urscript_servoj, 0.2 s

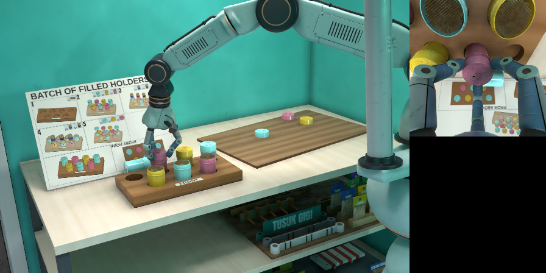R joints -48 59 58 -11 51 -10, 474 505 92, 16 5 -99, 44 89 12, 44, tips 0 -30 146, 25 15 146, -26 15 146. Torso joints 302. Base. Camera -816 958 602, 86 -40 -33, -44 -90 -5
servoj([-0.8299, 1.0346, 1.0051, -0.2001, 0.8967, -0.1713])
rq_move(176)
set_thumb([0.000, -0.030, 0.146])
set_index([0.025, 0.015, 0.146])
set_middle([-0.026, 0.015, 0.146])
set_torso([0.302])
set_base([0.000, 0.000, 0.0000])

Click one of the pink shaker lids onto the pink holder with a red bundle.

servoj([-0.8286, 1.1067, 0.8528, -0.1785, 1.0499, -0.2029])
rq_move(202)
set_thumb([0.000, -0.013, 0.139])
set_index([0.005, 0.004, 0.137])
set_middle([-0.007, 0.004, 0.137])
